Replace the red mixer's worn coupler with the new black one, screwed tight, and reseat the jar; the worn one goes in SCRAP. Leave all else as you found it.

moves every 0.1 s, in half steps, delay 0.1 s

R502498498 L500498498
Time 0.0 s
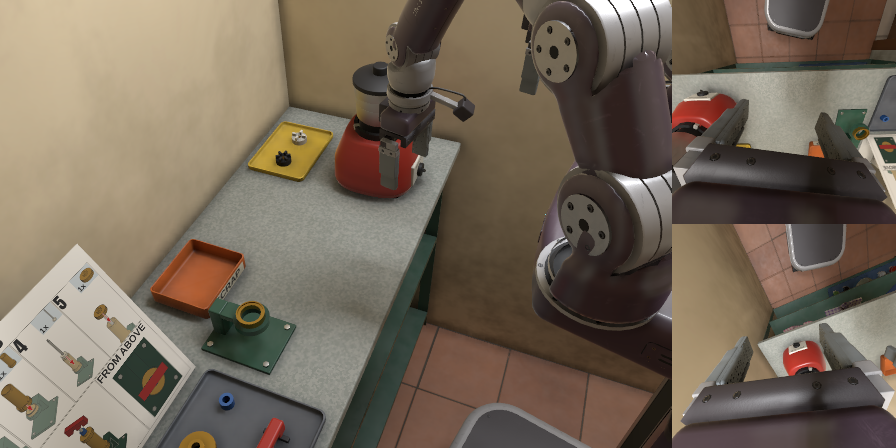C545 R587642482500600500442500419094e605524451 L524661443501600499443500418094e541547405

R500504498 L502504498
R500516498e498518500 L501518496e500518500
R499534496e500536500 L501534496e500536500
R501548496e500548502 L500546498e500548500
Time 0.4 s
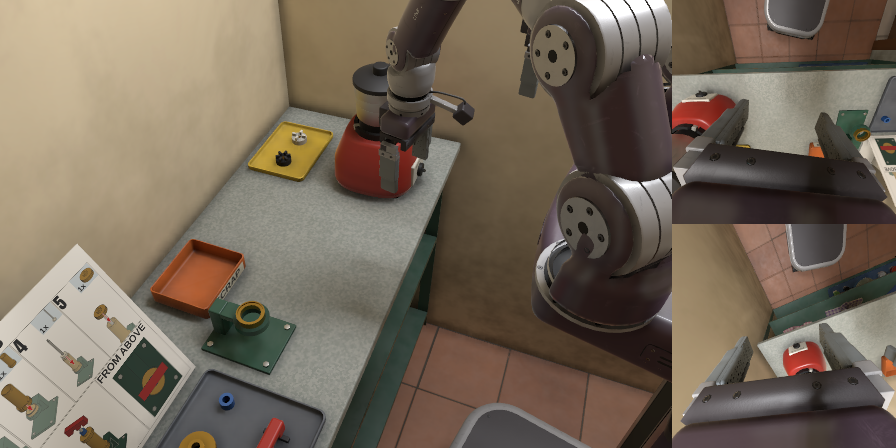C545 R587643482500600500442500419094e605526452 L524662443501600499443500418094e541549405

R502550498e497548504 L500550498e498550502
R502546498e498546502 L502548498e498548502
R501538496e502542498 L502540498e500542500
R499526496e505536489 L502526498e503532494
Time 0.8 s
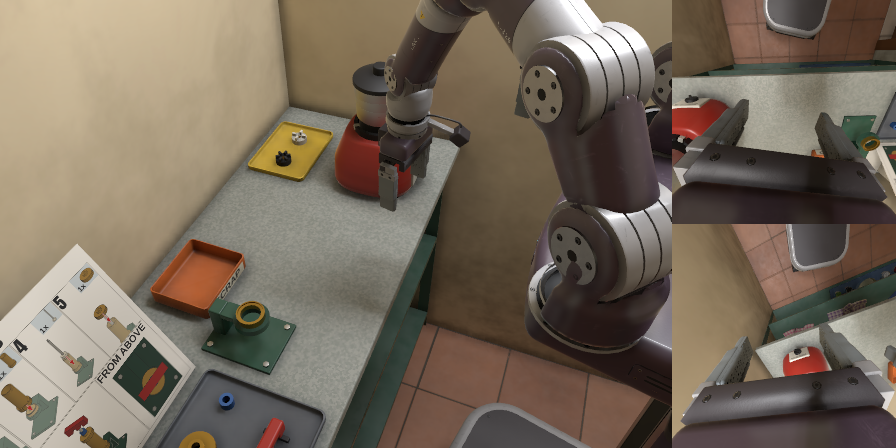C545 R587654482500600500442500419094e605536453 L524673443501600499443500418094e541559406

L499510496
hold
R502498498
hold
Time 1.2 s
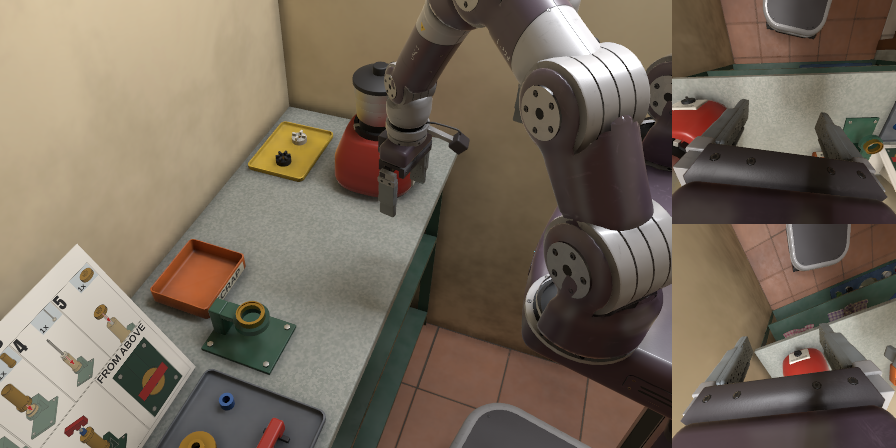C545 R587657482500600500442500419094e606540451 L524676443501600499443500418094e541563405

hold
R493498481 L496488484500506500500
R487498459 L492476467498512498500
R477498432 L483462444498520496500
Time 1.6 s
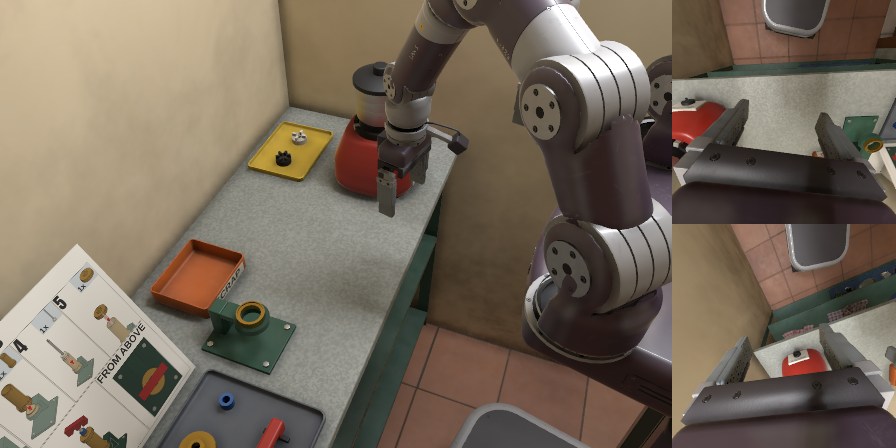C545 R586658481500600500442500419094e605540451 L523676442501600499442499419094e541562404

R469498413 L474452427495526495500
R465498398 L469442417493530493500
R462500394e498496450 L469440413491532493500
R462500392e496498452 L469438413491534495500
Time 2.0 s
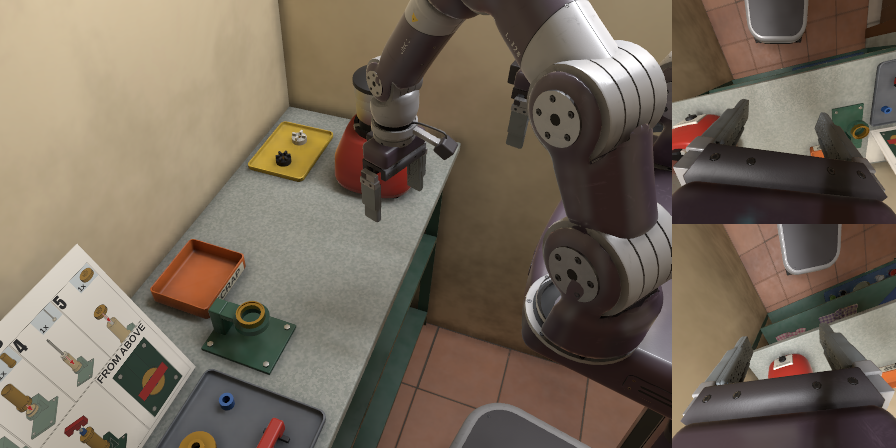C545 R579657462500600501442501419094e604538442 L518665427505600495426500432094e539554394

R462500394e492498457 L468438411491534495500
R465498400e489498465 L471442417490530497500
R468500407e488500469 L474448425490528497500
R477498430 L481462446492520497500
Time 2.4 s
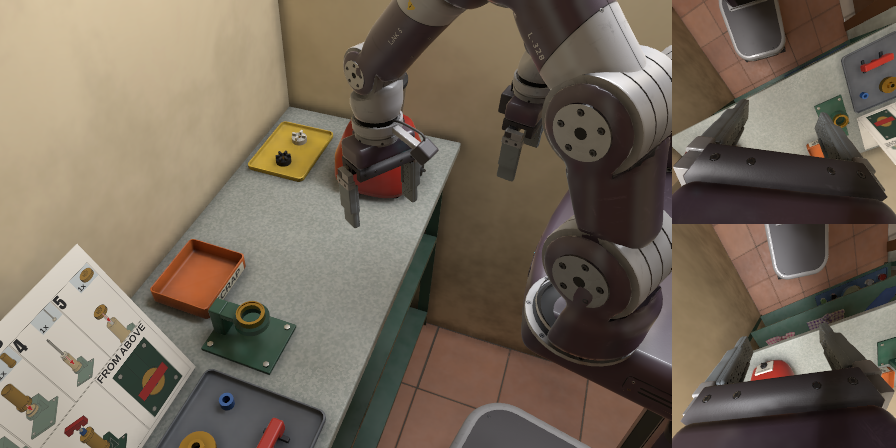C545 R571657442500600501442501419094e602538433 L511653410506599490413500451094e540546381

R486500455 L487474465494514499500
R495500478 L494488483
R499500490 L499494492498502500500
hold
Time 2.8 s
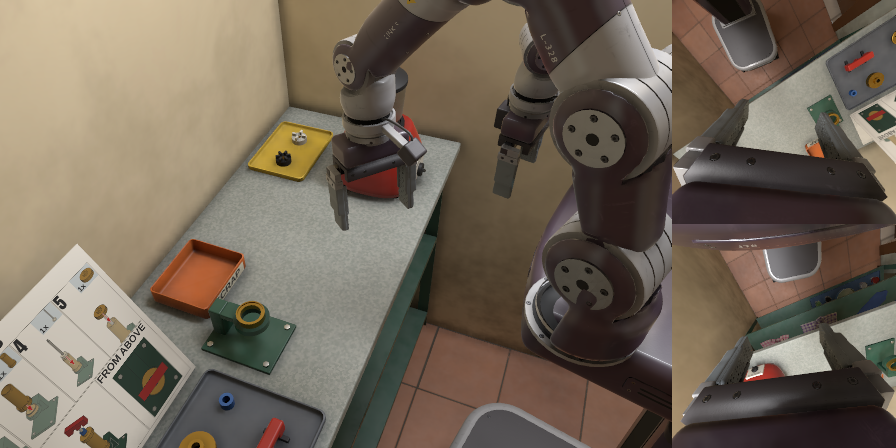C545 R568658434500600500442500419094e600539430 L509648403506599486409500459094e541543376

hold
hold
hold
hold
